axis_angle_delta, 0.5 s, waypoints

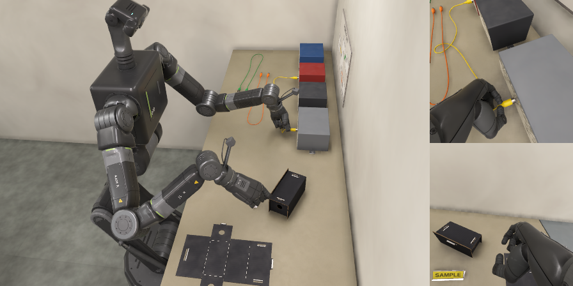R 468 -288 174, 15 40 -91, 94 -34 0, 12, tips 17 28 106, 18 66 107, 6 44 74, -10 40 66, -22 39 60. L 565 255 21, 39 -42 -82, 1 -88 47, 0, tips 16 -40 104, 19 -54 108, 7 -45 63, -10 -42 56, -22 -42 51. Base. Camera 559 -1169 1112, -18 76 -63, 98 18 -7

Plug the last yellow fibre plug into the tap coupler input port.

right position: 0.3 -0.1 -0.1; rotation: 0.83 0.54 -0.16 0.1; thumb: 0.0 0.0 0.0; index: 0.0 0.0 0.0; middle: 0.0 0.0 0.0; ring: 0.0 0.0 0.0; little: 0.1 0.0 0.0
left position: -0.3 0.0 0.0; rotation: -0.03 -0.44 -0.90 0.5; gripper: 0.1; thumb: 0.6 -2.2 -1.5; index: 0.6 2.4 -1.9; middle: 0.0 0.0 0.0; ring: 0.0 0.0 0.0; little: 0.0 0.0 0.0
base: 0.0 0.0 0.0
